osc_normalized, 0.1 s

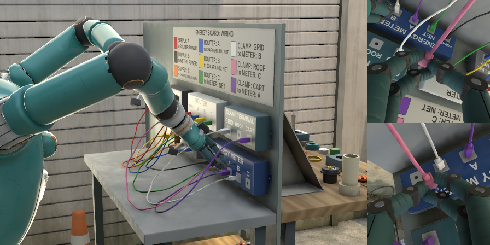R 603 -192 125, 69 3 -72, 24 93 27, 0, tips 0 -9 144, 12 12 147, -12 -2 142. L 522 -53 247, 67 2 -74, -31 92 -26, 0, tips 0 7 144, 12 -14 147, -12 1 142. Base. Camera 27 -1455 510, 34 92 -19, 94 -35 -1

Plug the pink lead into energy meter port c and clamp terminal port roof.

[0.000, 0.000, 0.000, 0.000, 0.000, 0.000, 1.00, 0.000, 0.000, 0.000, 0.000, 0.000, 0.000, 0.000, 0.000, 0.000, -0.001, -0.003, 0.000, -0.007, -0.008, -0.005, 1.00, 0.000, 0.000, 0.000, 0.000, 0.000, 0.000, 0.000, 0.001, -0.006, 0.000, 0.000, 0.000]
